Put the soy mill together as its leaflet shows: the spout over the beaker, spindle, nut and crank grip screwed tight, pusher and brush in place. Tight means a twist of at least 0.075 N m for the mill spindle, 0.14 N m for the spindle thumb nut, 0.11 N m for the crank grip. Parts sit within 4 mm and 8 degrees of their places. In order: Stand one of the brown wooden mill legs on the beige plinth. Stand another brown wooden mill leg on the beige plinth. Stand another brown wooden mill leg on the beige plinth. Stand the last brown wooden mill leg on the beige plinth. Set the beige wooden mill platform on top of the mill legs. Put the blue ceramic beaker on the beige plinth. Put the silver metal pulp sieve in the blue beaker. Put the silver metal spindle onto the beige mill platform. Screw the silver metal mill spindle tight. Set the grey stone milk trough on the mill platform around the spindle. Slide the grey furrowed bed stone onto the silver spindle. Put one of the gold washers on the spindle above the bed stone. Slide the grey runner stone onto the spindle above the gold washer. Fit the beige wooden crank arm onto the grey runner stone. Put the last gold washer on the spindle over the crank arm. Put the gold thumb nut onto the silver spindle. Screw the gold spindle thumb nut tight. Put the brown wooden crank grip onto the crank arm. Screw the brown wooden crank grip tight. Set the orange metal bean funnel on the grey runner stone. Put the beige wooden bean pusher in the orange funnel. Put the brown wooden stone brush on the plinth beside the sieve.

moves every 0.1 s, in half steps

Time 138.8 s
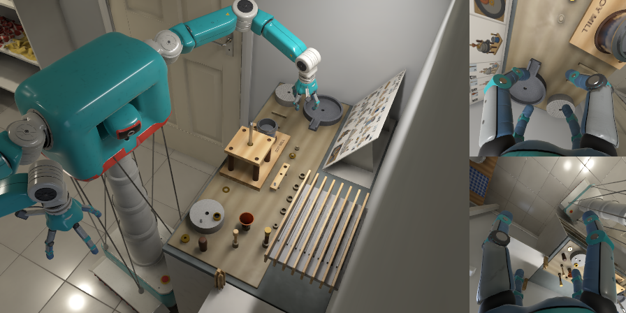C549 R404728382499600501561500580126t500427623i572500623m500572623r428500623e336694369 L574779561510599511431514429075t500544623i544500623m500456623r456500623e510704594

L554566548503456495500
L544572542502462497500
L532578531502470497500
L520570521502482497500
L509554511
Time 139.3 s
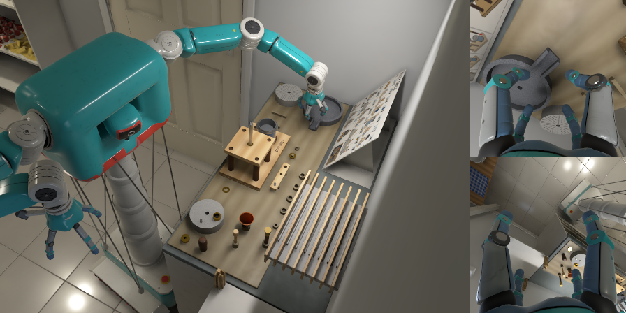C549 R404729382499600501561500580126t500427623i572500623m500572623r428500623e336694369 L584799570508598515454517413075t500544623i544500623m500456623r456500623e515719584

L502530504
hold
L498498499
hold
L500498500
hold
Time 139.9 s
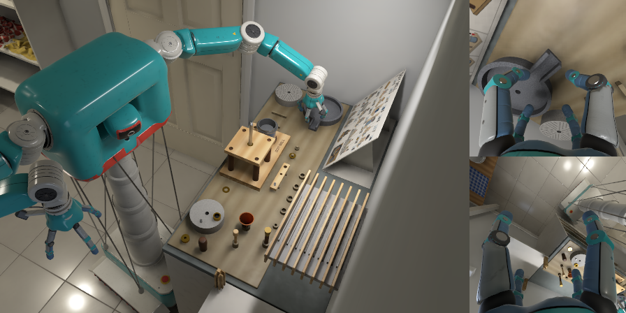C549 R404729382499600501561500580126t500427623i572500623m500572623r428500623e336694369 L584802570509598515454518413075t500544623i544500623m500456623r456500623e516721583

L500500500500498500500
L505508496500494500500
L512520493500490500500
L512532493500490500500
L508536496500494500500t500495500i495500500m500505500r505500500
